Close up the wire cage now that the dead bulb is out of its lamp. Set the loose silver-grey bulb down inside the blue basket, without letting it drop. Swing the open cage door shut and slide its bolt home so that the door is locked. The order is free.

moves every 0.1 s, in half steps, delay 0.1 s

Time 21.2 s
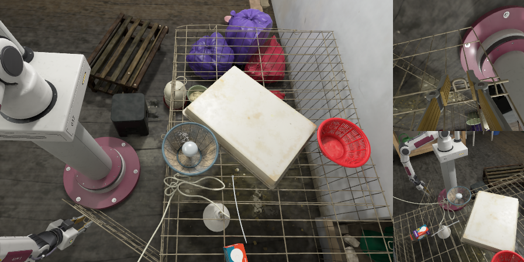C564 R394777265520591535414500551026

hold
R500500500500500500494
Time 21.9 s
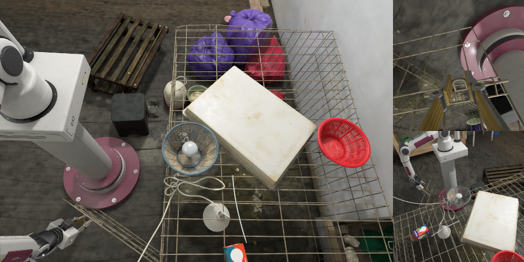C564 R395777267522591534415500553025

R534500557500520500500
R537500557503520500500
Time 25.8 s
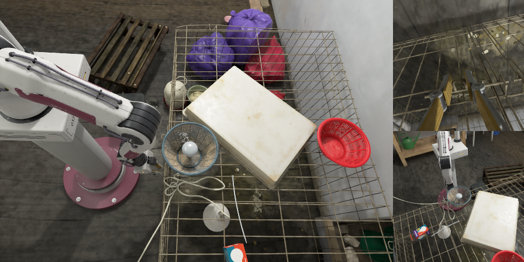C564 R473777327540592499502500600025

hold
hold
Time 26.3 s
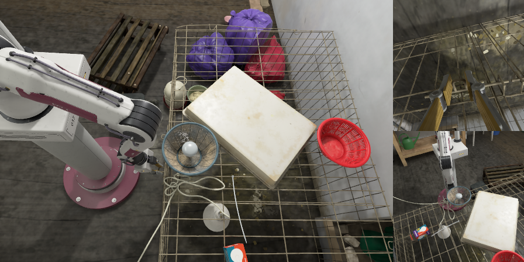C564 R473777327540592499502501600025

R502500499502498499540
R500500500500498500540
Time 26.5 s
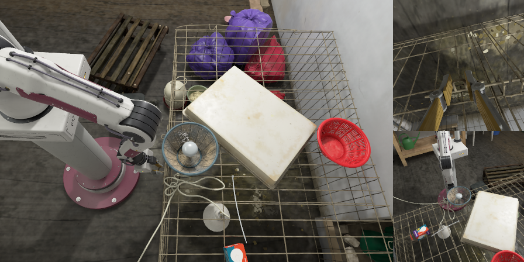C564 R473777327541591499502500600037

R498500501500500500535
hold
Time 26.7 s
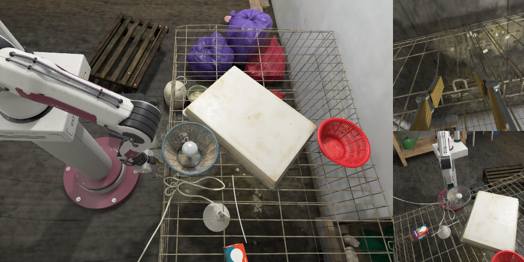C564 R473777327541591499501500600065

hold
hold
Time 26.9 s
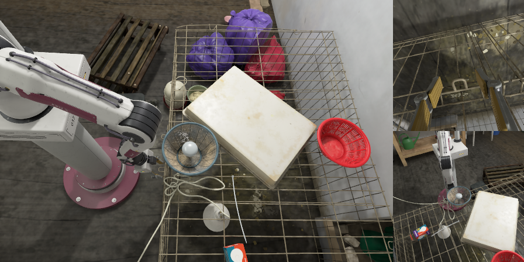C564 R473777327541591499502500600073

hold
hold
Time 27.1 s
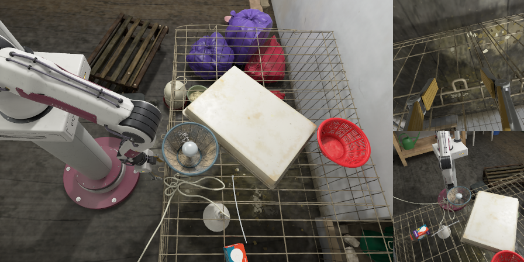C564 R473777327541591499502500600084

R489482498
R477460499
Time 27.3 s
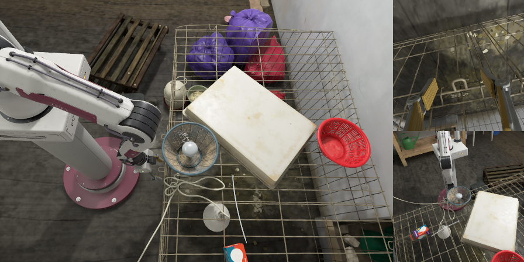C564 R473776327541591499502500600084

R460432500
R450414502
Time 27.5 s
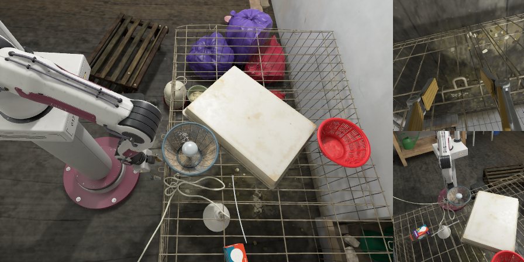C564 R470772327541591499502500600084

R441404501
R441402501
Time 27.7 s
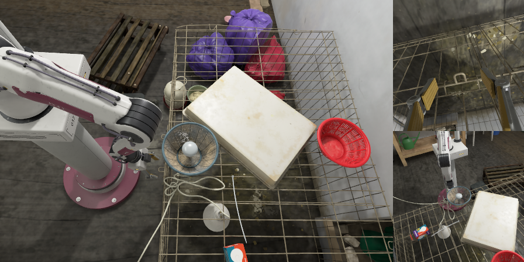C564 R466764327541591499502500600084

R451414501
R461434501
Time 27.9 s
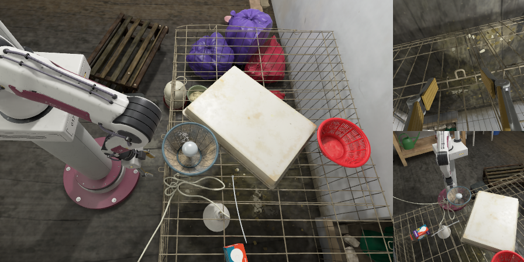C564 R461757327541591499502500600084

R476460501
R487480499
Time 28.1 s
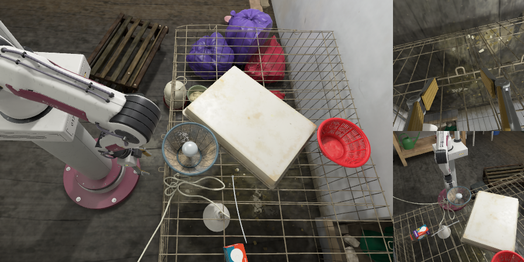C564 R459752327541591499502500600084

hold
hold
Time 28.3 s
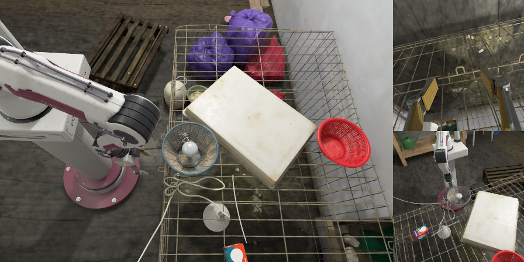C564 R458752327541591499502500600084

hold
hold
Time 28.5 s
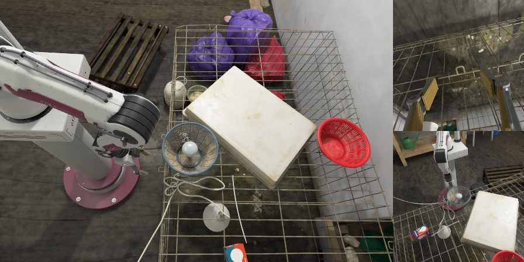C564 R458751327541591499502500600084

hold
hold
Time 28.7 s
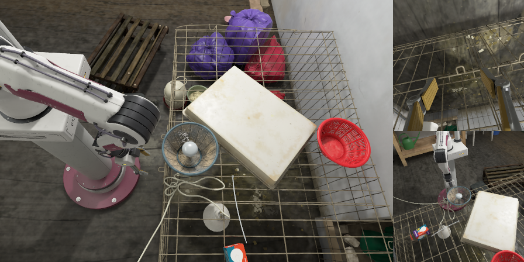C564 R458751327541591499502500600084

hold
hold
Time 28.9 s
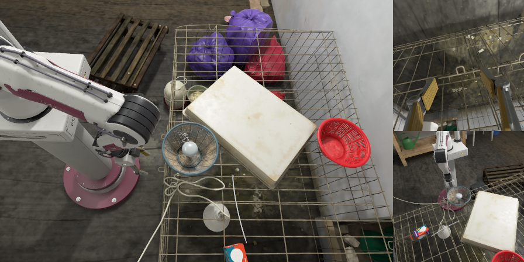C564 R458751327541591499502500600084

hold
hold
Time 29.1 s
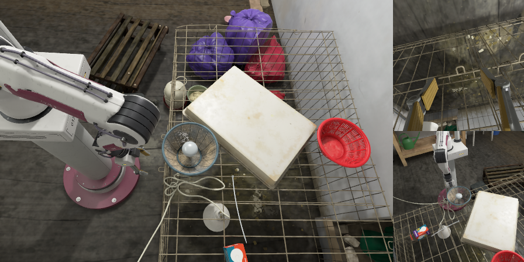C564 R458751327541591499502500600084

done
